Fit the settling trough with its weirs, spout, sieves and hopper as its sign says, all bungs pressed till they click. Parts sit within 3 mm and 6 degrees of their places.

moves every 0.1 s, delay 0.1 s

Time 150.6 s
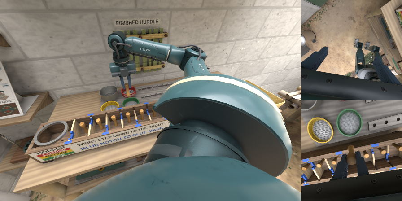C542 R463583363501600500596499530020e531545359 L391523201500600500550501587110e415501139 E441542

R442501463
R442501463499500500500
R442501463e441493490
R442500463e441487485
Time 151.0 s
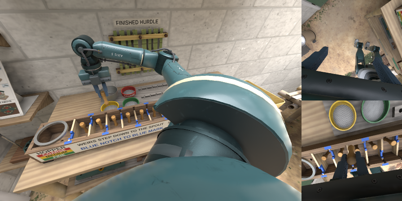C542 R438583347502600499596498529020e505546356 L391523201500600500550501587110e415501139 E441542

R442499464
R443501464500500500500
R442502463
R442503463
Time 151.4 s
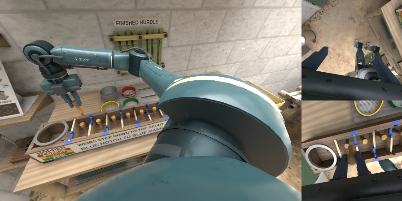C542 R416583333503600499596498529020e486544349 L391523201500600500550501587110e415502139 E441542

R446509466
R454517471
R471530482
R487539493
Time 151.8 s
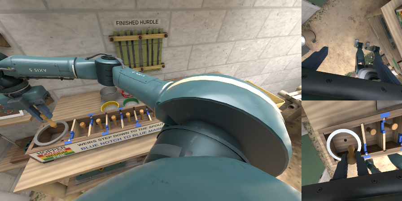C542 R391588317503600499596498529020e463544328 L391523201500600500550501587110e415502139 E441542

R497537500
R500527501499500500500
R501515500
hold
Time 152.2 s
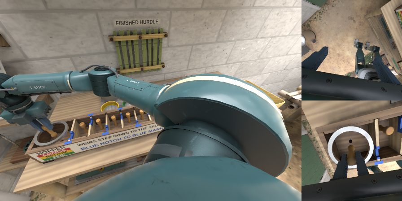C542 R390602317503600498596498529020e462550327 L391523201500600500550500587110e415502139 E441542

hold
hold
hold
R499504501501500500500
R499509502
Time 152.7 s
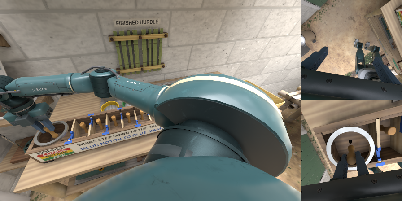C542 R390602317503600498596498529020e463550327 L391523201500600500550500587110e415502139 E441542

R499515501501500500500
R499519500
R500521500
R501520500
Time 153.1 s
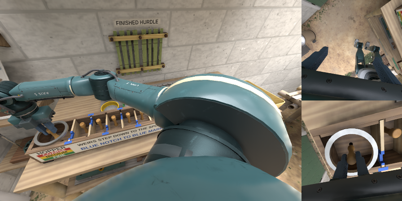C542 R389608317503600500596498529020e462553326 L391523201500600500550500587110e415502139 E441542

R500519500
R500519500
R500519500
R501521500
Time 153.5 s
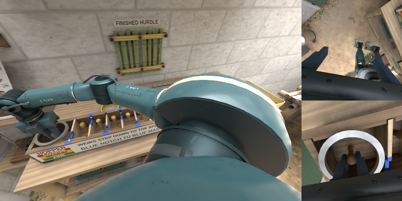C542 R389615317502600500596498529020e462556325 L391523201500600500550500587110e415502140 E441542

R501522501
R501522501
hold
hold
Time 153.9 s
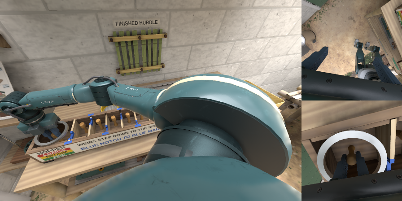C542 R388617318501600500596499529020e461557325 L391523201499600500550500587110e414502140 E441542

hold
R501510500
R501502500499500499510
R501500500499500499509
hold
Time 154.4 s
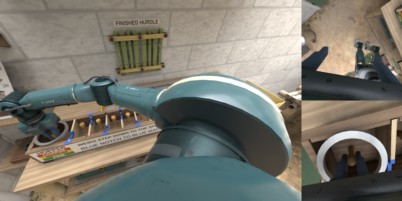C542 R389616317502600500596498529022e462557325 L391523201500600500550500587110e415502139 E441542

R501498500
R500497500
R500491500
R500482500
